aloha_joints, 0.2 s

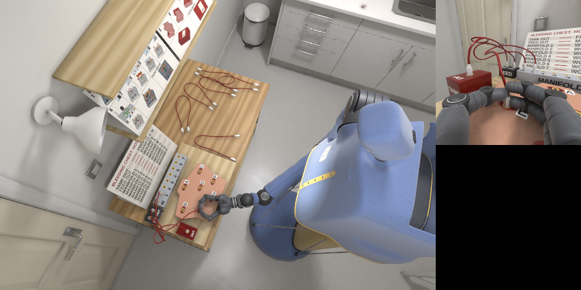R joints -4 10 -57 99 27 -4 94, 586 238 889, 86 50 -8, 50 -86 -4, 0, tips 0 -13 159, 15 4 160, -15 13 162. Torso joints 916. Base. Camera 389 439 2438, 14 -35 -93, -93 -37 0
[-0.073, 0.169, -0.994, 1.721, 0.470, -0.067, 1.649, 0.00, 0.000, -0.013, 0.159, 0.015, 0.004, 0.160, -0.015, 0.013, 0.162, 0.916, 0.000, 0.000, 0.000]

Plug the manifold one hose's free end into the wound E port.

[-0.079, 0.175, -0.995, 1.714, 0.470, -0.072, 1.647, 0.00, 0.000, -0.001, 0.151, 0.015, -0.004, 0.155, -0.015, 0.000, 0.155, 0.914, 0.000, 0.000, 0.000]
